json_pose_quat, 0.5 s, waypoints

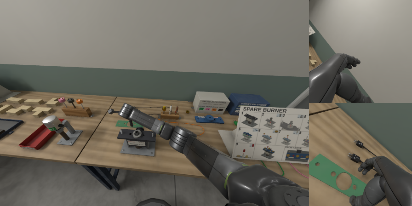R 603 -5 860, 1 0 -100, 94 -33 0, 64, tips 15 8 124, 24 86 126, 6 86 125, -10 40 66, -21 39 59. L 333 185 1447, 71 -70 -8, -70 -68 -19, 96, tips 15 12 123, 21 -106 124, 4 -106 125, -13 -107 122, -28 -104 102. Base. Head -15 38. Camera 84 -20 1429, 75 -21 -63, -26 -97 1
{"right": {"position": [0.603, -0.005, 0.860], "rotation": [0.000, 0.815, 0.580, 0.003], "gripper": 0.064, "thumb": [0.015, 0.008, 0.124], "index": [0.024, 0.086, 0.126], "middle": [0.006, 0.086, 0.125], "ring": [-0.010, 0.040, 0.066], "little": [-0.021, 0.039, 0.059]}, "left": {"position": [0.333, 0.185, 1.447], "rotation": [0.197, 0.649, -0.346, 0.648], "gripper": 0.096, "thumb": [0.015, 0.012, 0.123], "index": [0.021, -0.106, 0.124], "middle": [0.004, -0.106, 0.125], "ring": [-0.013, -0.107, 0.122], "little": [-0.028, -0.104, 0.102]}, "base": [0.000, 0.000, 0.000], "head": [-0.262, 0.662]}

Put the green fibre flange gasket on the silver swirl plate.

{"right": {"position": [0.602, -0.005, 0.831], "rotation": [-0.003, 0.817, 0.576, 0.001], "thumb": [0.015, 0.007, 0.124], "index": [0.024, 0.087, 0.126], "little": [-0.021, 0.039, 0.060]}}
